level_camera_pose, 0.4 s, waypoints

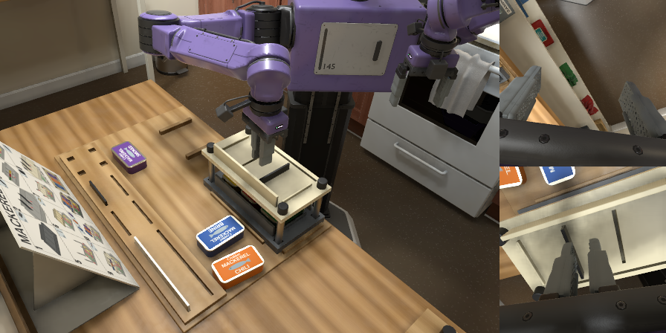R 49 573 676, 0 100 0, -55 0 84, 18. L 404 499 805, 0 100 0, 100 0 4, 94. Base. Camera 757, 3 67 74, 100 -4 0
R512643419500600500445500584018 L601625451500600500600500504094 B500500500

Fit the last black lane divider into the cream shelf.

R480644421500600500490500600023
